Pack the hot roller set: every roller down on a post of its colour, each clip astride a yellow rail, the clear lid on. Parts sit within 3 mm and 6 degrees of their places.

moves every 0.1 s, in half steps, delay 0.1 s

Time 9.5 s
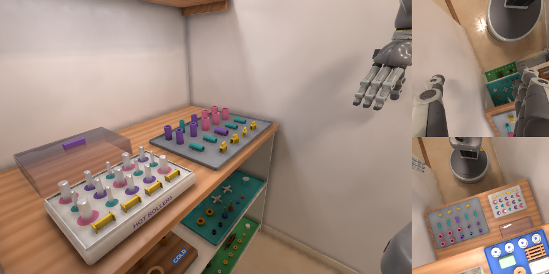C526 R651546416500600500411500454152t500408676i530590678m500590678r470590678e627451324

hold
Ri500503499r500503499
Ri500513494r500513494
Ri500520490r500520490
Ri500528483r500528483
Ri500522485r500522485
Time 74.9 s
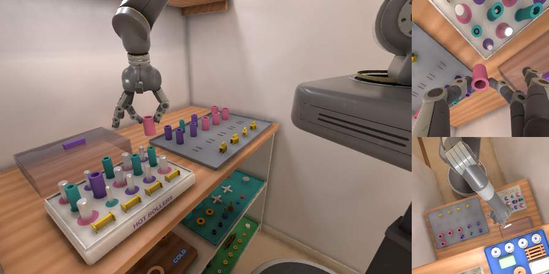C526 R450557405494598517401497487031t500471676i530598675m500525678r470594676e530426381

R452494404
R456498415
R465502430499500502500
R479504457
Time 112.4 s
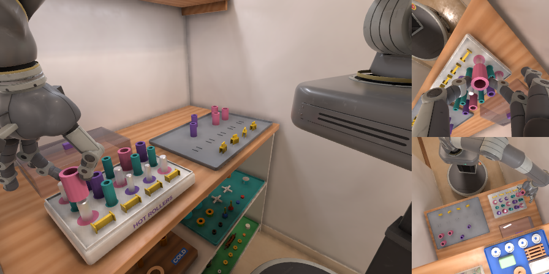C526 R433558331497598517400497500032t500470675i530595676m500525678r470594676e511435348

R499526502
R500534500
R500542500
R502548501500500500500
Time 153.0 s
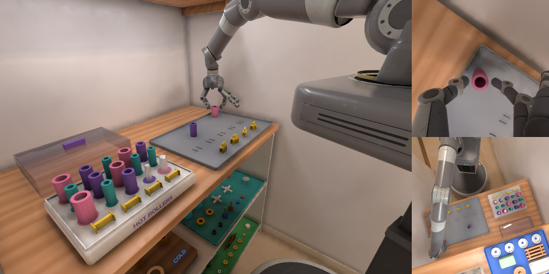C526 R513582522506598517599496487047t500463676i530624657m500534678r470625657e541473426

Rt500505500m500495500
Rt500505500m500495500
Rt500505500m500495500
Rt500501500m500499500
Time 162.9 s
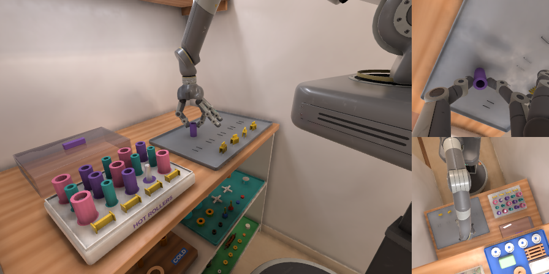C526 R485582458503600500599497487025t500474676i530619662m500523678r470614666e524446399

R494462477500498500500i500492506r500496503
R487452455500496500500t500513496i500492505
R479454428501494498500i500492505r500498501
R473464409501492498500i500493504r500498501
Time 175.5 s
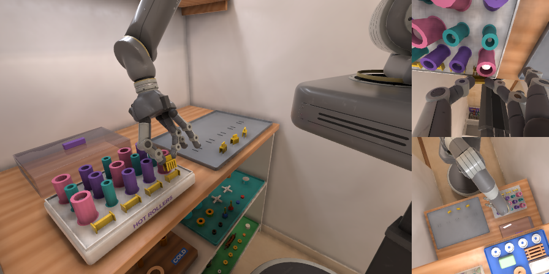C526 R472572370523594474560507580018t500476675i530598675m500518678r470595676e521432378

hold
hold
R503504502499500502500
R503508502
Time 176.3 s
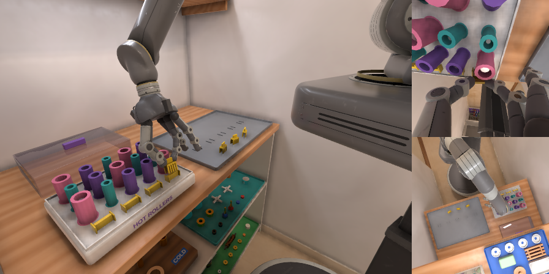C526 R473574371523594475560507579018t500477675i530598675m500518678r470595676e521433379

R498506492515500488500
R504504491511500495500
R507504493513500509500
R511506491520500521500
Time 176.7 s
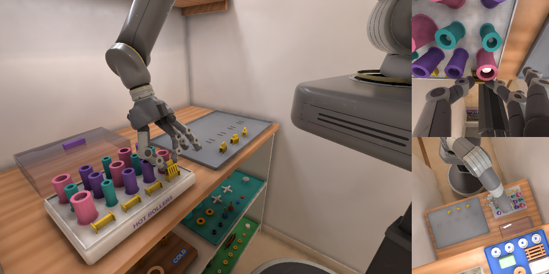C526 R473575369527595484561496579019t500476675i530598675m500518678r470595676e517434372

R513508487522498525500
R512510489521496526500
R510510492518498524500
R507508493515500520500
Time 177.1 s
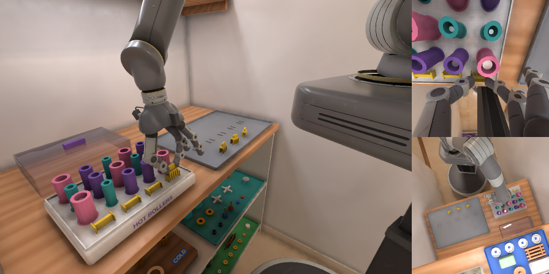C526 R475577368509600499560495580019t500476675i530598675m500518678r470595676e521426364

R505506496509500511500
R501502498
hold
hold
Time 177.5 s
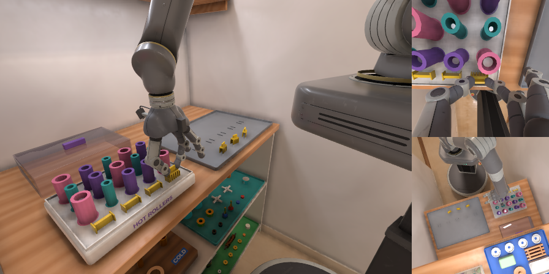C526 R476578367502600504561495579019t500476675i530598675m500518678r470595676e523423358

Rt500506498i500499500m500491497
R500504500t500502499m500497499
Rt500499500i500501500m500501500
R500502500t500498500i500501500m500502500
R500490500t500497500m500503500
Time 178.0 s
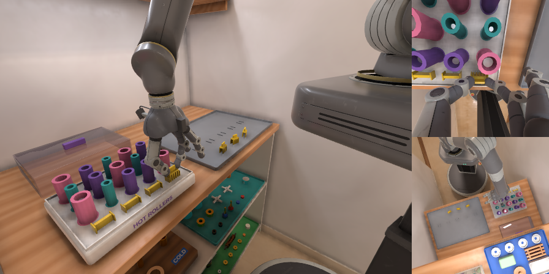C526 R476578367502600504560495579021t500475675i530599675m500520678r470595676e523423358

R503476502t500495500m500504500
R509460511t500489500i500512492m500512500r500514492
R517450521499498497500t500492500i500519488r500517491
R533464544496494495500t500495500i500520487r500517490
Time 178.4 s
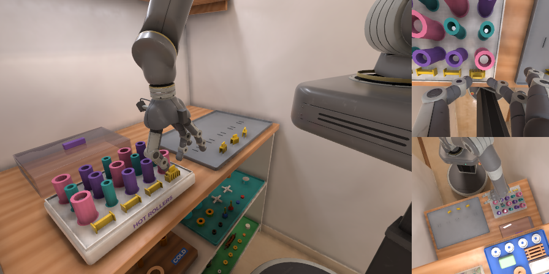C526 R477573368502600504561495579031t500470676i530600674m500525678r470597675e526420358

R548484564495492494500i500514489r500515490
R561502580494492491500i500508493r500513490
R564508587494492491500i500505495r500510492e522504563
R567512587494490491500e521506565
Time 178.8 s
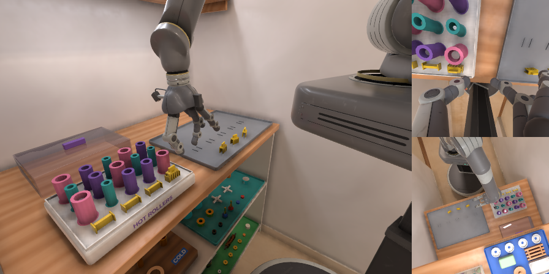C526 R488569383508600501555495583044t500465676i530622659m500533678r470621660e533417366

R568514588494490491500e520508560
R568514588497492491500i500501499e519512554
R566514588497492491500r500501499e518514551
R566512588497490491500
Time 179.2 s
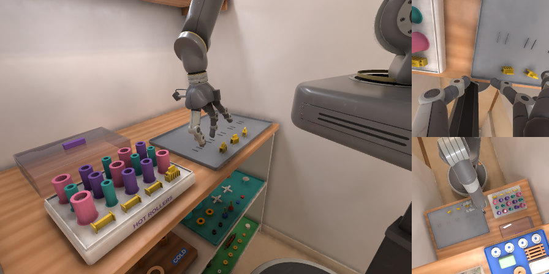C526 R503572403514599498549495587044t500465676i530624657m500533678r470624658e538418380

R566512588495490489500
R567512587495492489500
R567512587497492491500
R567514587497492491500
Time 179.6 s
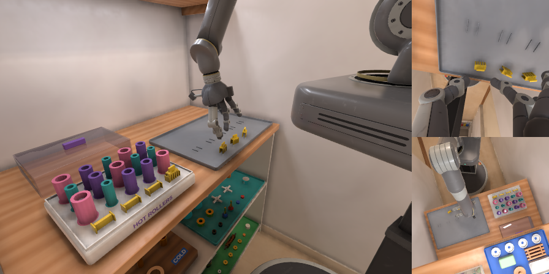C526 R515574420520598495543496590044t500465676i530624657m500533678r470625657e542422391

R566514588497492491500
R566512588497490491500
R565512586498490492500
R561514580498492492500
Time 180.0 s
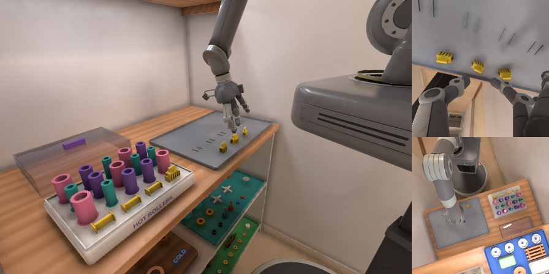C526 R532578442528596494535496594044t500465676i530624657m500533678r470625657e545428401

R555514572498492492500e513530538
R540514551500494493500e510524528
R523512530
R508506513501498498500
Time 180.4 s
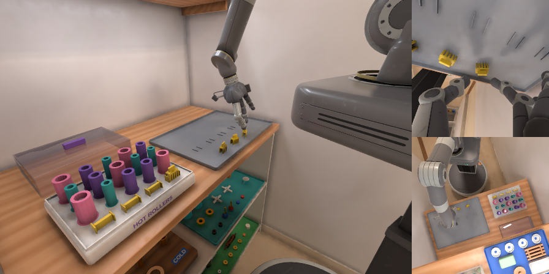C526 R543581455533594494530496595044t500465676i530624657m500533678r470625657e548434410

hold
hold
hold
R499512497501502498500t500504500m500495500
R499526497501504498500
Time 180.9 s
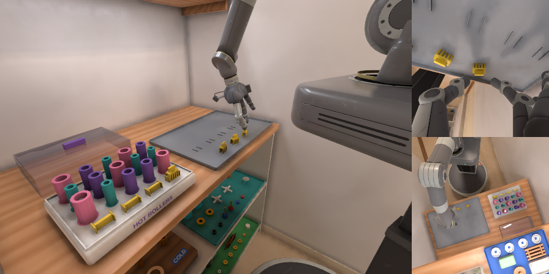C526 R543581456534594494530495595044t500465676i530624657m500533678r470625657e548435411

R499530497500504500500t500504500m500495500
R499526497t500504500m500495500
R501514498t500504500m500495500
R500504500t500504500m500495500
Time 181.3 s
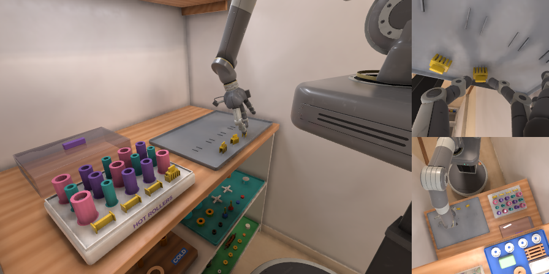C526 R543587455534594493532495595034t500470675i530624657m500527678r470625657e546440413

Rt500504500m500495500
R500500500t500504500m500495500
Rt500504500m500495500
Rt500500501m500499499
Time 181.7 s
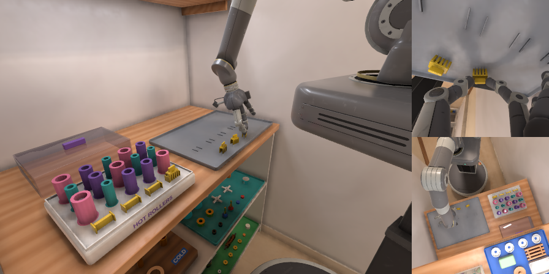C526 R543588455534594494532495595025t500474676i530624657m500522678r470625657e546440413

Rt500502499i500498502m500494498r500498502
Rt500504498i500496504m500493497r500493506
Rt500505498i500494505m500492498r500493506
Ri500492506r500492506
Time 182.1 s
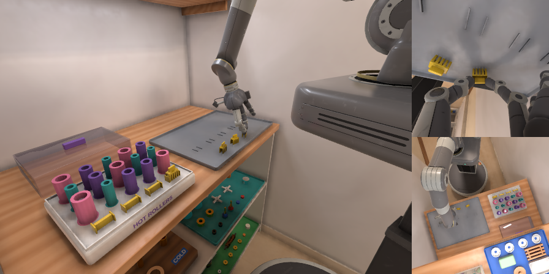C526 R543588455534594494532495595021t500475675i530622659m500520677r470621660e546440413

R500498500t500505499i500492506m500493498r500492506
R500488500i500492506m500492497r500492506
R500472500i500492505m500493498r500492505
R495450497500498500500t500503499i500492505m500496499r500492505
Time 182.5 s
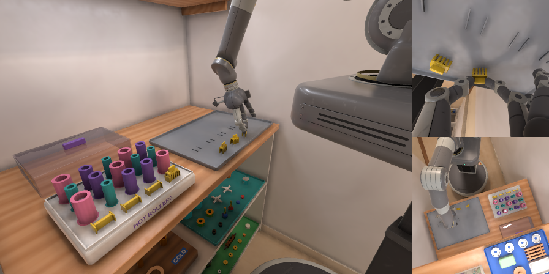C526 R543586455534594494532495595020t500476675i530612666m500519677r470612667e546439413

R487436491500492500500i500493504r500495503
R467440477499480497500i500496503m500495498r500497502
R446452466496468495500t500504499i500497502m500493498r500497502
R427470450496456492500t500505498i500495503m500492497r500495503
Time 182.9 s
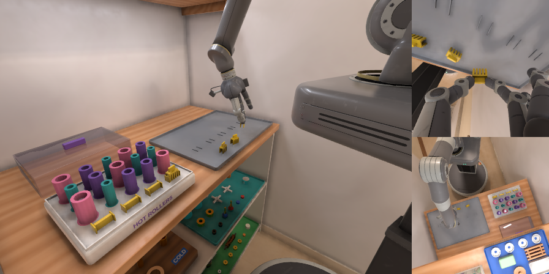C526 R540575453535594497525495597020t500475675i530605671m500519678r470606671e547431406

R418482442497450493500t500506498i500493503m500491497r500495503
R419486435498448492500t500507498i500493504m500490497r500495502
R420486433498446492500t500507498i500495503m500489496r500496502e464490454
R422488433498446492500t500506498i500496502m500492497r500496502
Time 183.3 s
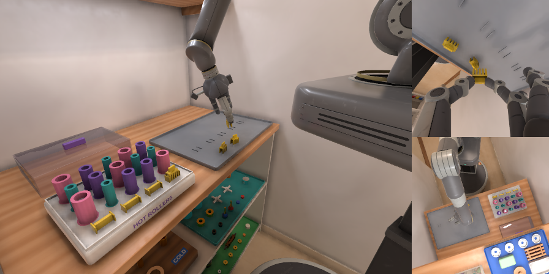C526 R521569439539592510483497598019t500476675i530598675m500518678r470599674e539427395

R428488432500446493500t500505499m500493498r500496502
R431488427500446493500t500506498m500492497
R434486423500446493500t500505499m500493498
R436486423502448494500t500506498m500491497
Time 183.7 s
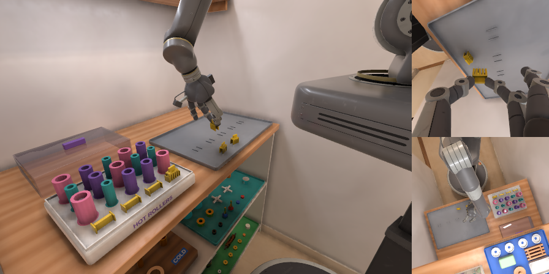C526 R505566424537589526444499583019t500476675i530595676m500518678r470595676e533424383

R440486421503448495500t500507498m500490497
R444486418505446493500t500506498m500491497
R448486416505446493500t500505498m500493497
R451488416503446495500t500506498m500492497
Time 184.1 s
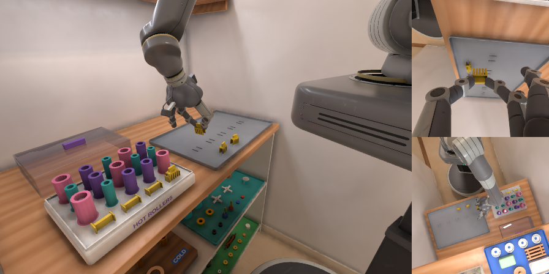C526 R493563409528587540418500558019t500476675i530595676m500518678r470595676e529421370

R452488414505446496500t500505498m500493497
R456486412507446497500t500506498m500491497
R458486409507446497500t500505499m500493498
R460486410507448497500t500506498m500491497
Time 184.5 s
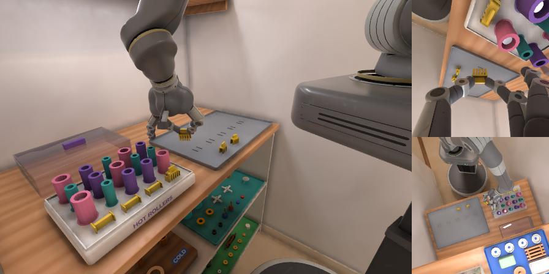C526 R481560387509584553401502515019t500476675i530595676m500518678r470595676e528419357

R460488410507448497500m500490496
R463488409507446497500t500507498m500489496
R463486409507446500500t500506498m500491497
R464486410507446500500t500507498m500490497
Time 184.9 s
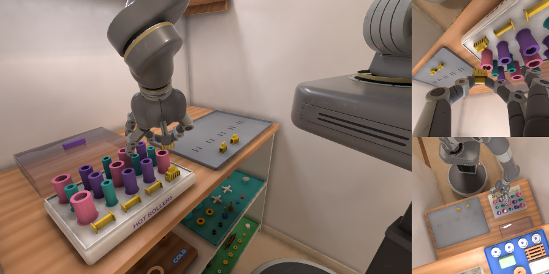C526 R472557367488582557404504474019t500476675i530595676m500518678r470595676e529417346

R464488410507446500500t500506498m500491497
R463488409506446502500m500490497
R463490412506448502500t500507498m500489496
R469500425505454503500t500508498
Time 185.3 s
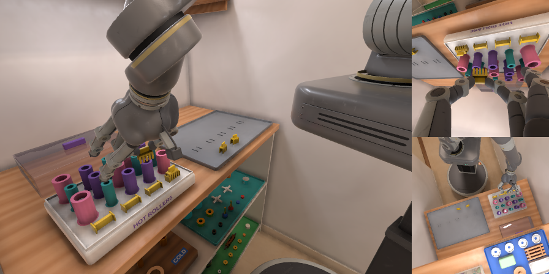C526 R464554347465579551422506438019t500476675i530595676m500518678r470595676e531415338

R473516443503464502500
R483540464502478501500e469526489
R491558484501488503500e457538492
R498564496
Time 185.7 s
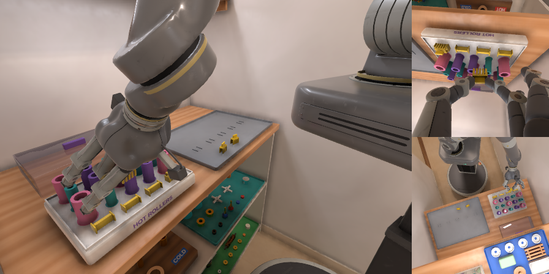C526 R458560336454577544438508422019t500477676i530595676m500519678r470595676e528418333

R500560500
R502544501
R502528501t500506498m500490497
R502512501m500492497
